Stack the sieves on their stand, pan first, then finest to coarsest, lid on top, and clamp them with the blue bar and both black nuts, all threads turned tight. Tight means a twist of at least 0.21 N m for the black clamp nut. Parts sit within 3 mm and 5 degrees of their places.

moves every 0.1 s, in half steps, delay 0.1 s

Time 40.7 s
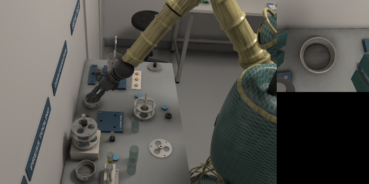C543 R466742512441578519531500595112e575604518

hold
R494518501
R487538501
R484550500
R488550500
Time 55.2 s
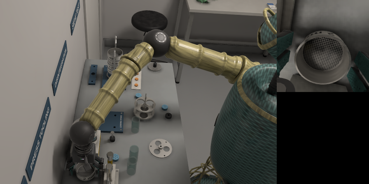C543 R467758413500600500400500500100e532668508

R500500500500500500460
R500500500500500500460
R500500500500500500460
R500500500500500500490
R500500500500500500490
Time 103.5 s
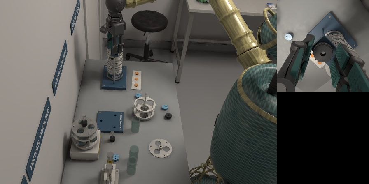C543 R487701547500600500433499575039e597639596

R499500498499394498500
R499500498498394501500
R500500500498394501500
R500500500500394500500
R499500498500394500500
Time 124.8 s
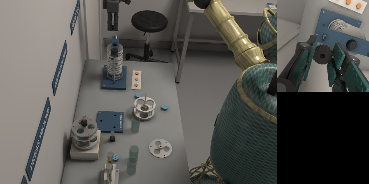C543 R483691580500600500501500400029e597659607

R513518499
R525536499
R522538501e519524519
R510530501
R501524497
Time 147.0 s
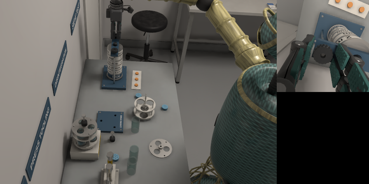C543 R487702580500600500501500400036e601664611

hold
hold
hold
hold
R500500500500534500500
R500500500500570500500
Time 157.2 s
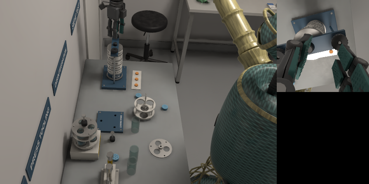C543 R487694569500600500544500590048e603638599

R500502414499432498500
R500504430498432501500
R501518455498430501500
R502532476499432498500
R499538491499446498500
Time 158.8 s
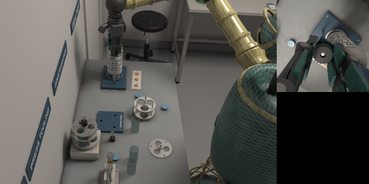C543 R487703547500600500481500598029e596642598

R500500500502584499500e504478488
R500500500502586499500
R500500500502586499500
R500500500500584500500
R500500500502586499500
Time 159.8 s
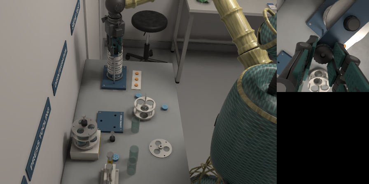C543 R487703547500600499592501540029e598630590

hold
R502500499502506499500
hold
hold
R503500501502530499500
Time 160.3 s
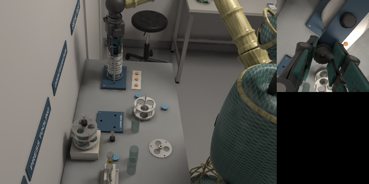C543 R487703547500600500594500534028e599629590

R503502501502558499500
R503502501502570499500
R503502501502570499500e501478483
R503502501500560500500
R503502501499546498500
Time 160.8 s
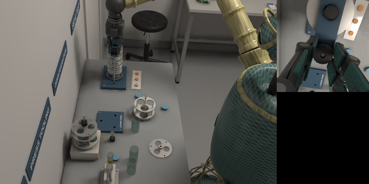C543 R487703547499600500598501482029e599624586

R503502501501534497500
R503502501502524499500
hold
R503502501500508500500
hold
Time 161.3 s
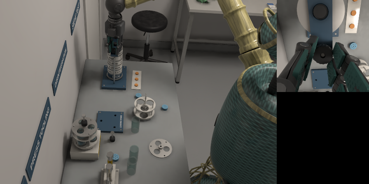C543 R487703547499600500594500467029e599622584

hold
R503500501502506499521
hold
R500500500
R499500498
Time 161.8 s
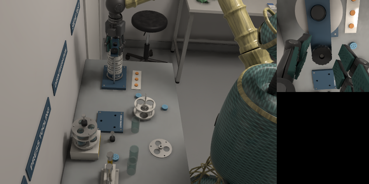C543 R487703548500600500594500465050e599622584

R499488498
R500464500
R508444498
R520432498
R544438499
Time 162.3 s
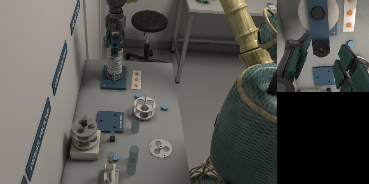C543 R488694547500600500593500464050e601619582

R571452502
R587464501
R590472502
R577480500499500498500
R558486500
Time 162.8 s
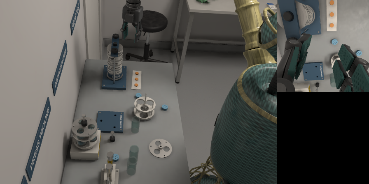C543 R510683548499600500593501464050e623613587

R535490500
R515496498
hold
hold
hold
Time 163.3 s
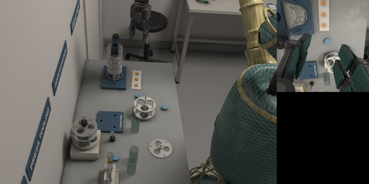C543 R515682548500600500593500465050e627612588

hold
hold
hold
hold
hold
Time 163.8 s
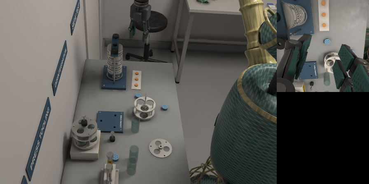C543 R515682548500600500593500464050e627612588

hold
hold
hold
hold
hold
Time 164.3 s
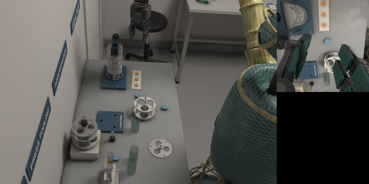C543 R515682548500600500593500464050e627612588

done
